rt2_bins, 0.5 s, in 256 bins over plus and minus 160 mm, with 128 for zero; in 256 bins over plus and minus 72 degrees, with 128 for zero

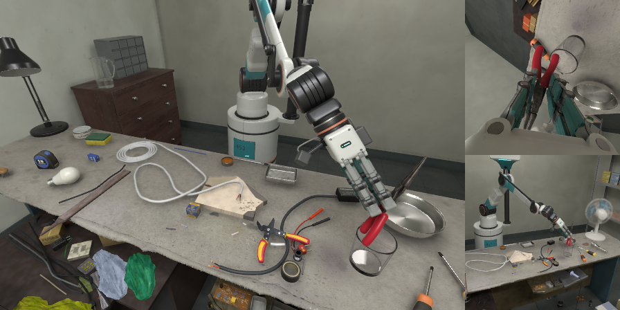R 720 522 200, 23 65 -73, -90 -15 -41, 26. Camera 1151 417 521, -77 -37 -53, -42 91 -1

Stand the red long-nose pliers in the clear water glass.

0 117 146 130 138 173 114 254
